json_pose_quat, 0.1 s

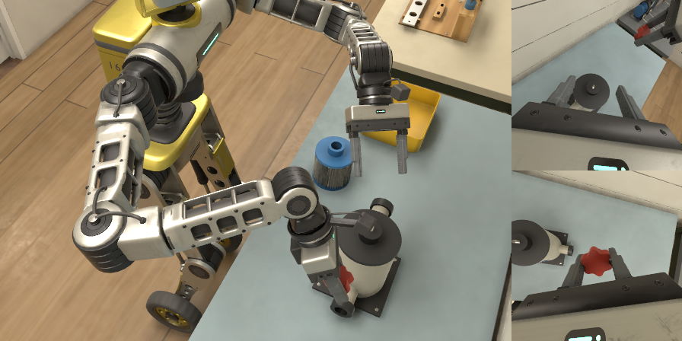R 517 -371 298, 47 -8 -88, 28 -93 24, 44. L 521 -127 321, 35 -71 -61, -88 -47 3, 75. Base. Camera 539 -800 1114, -23 57 -78, 93 38 0
{"right": {"position": [0.517, -0.371, 0.298], "rotation": [0.085, 0.954, 0.170, 0.230], "gripper": 0.044}, "left": {"position": [0.521, -0.127, 0.321], "rotation": [0.237, 0.772, -0.459, 0.370], "gripper": 0.075}, "base": [0.000, 0.000, 0.000]}

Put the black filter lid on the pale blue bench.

{"right": {"position": [0.488, -0.404, 0.303], "rotation": [0.103, 0.941, 0.167, 0.277], "gripper": 0.034}, "left": {"position": [0.530, -0.159, 0.277], "rotation": [0.196, 0.812, -0.417, 0.358], "gripper": 0.070}}
